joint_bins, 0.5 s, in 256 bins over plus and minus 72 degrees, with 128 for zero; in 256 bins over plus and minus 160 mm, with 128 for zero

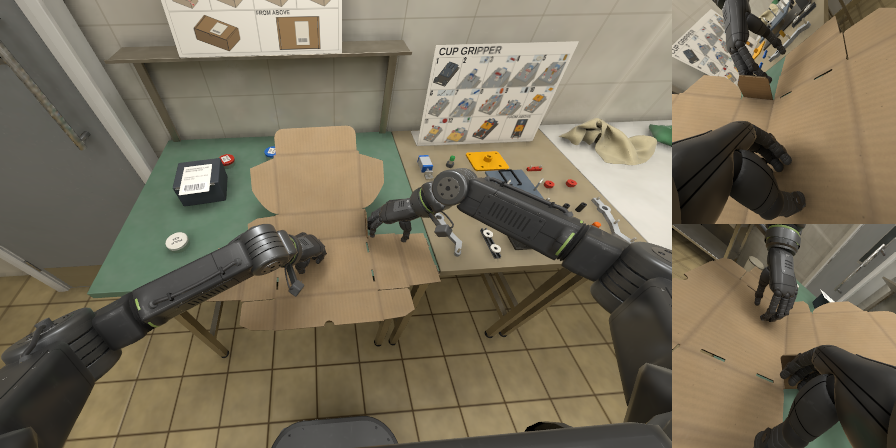R joints 55 48 -68 90 92 -53 -42, 524 -162 899, 2 2 -100, 31 95 3, 61, tips 12 3 105, 18 76 105, 3 76 105, -10 77 102, -22 76 91. L joints 41 32 -66 108 33 -61 15, 476 30 866, 11 9 -99, -64 77 -1, 31, tips 12 -17 105, 18 -61 105, 4 -61 105, -11 -62 102, -23 -64 92. Torso joints 772. Base. Camera 127 -6 1437, 63 -5 -77, -7 -100 0

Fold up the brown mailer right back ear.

121 121 126 139 76 142 195 195 128 128 128 127 128 128 128 128 128 128 128 128 128 128 128 128 128 128 128 128 128 128 109 129 127 128 129 128 129 128 128 128 128 128 128 128 128 128 128 128 128 128
